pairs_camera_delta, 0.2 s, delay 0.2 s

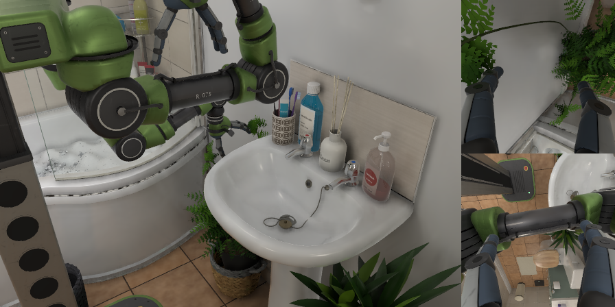R -83 -206 836, 2 86 51, 84 -29 46, 126, tips 0 -75 146, 12 74 147, -12 74 147. L 20 -44 1597, 54 47 69, -64 77 -3, 126, tips 0 75 145, 12 -64 150, -12 -74 146. Camera 1582, -2 -86 -52

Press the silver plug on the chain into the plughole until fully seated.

R: position x=-2 y=-32 z=-20 rotation rx=+0.1 ry=+0.0 rz=+0.0 | L: position x=-1 y=-37 z=-23 rotation rx=+0.7 ry=+0.8 rz=-1.4 index index_x=+0 index_y=-47 index_z=-29 middle middle_x=+0 middle_y=+0 middle_z=+0
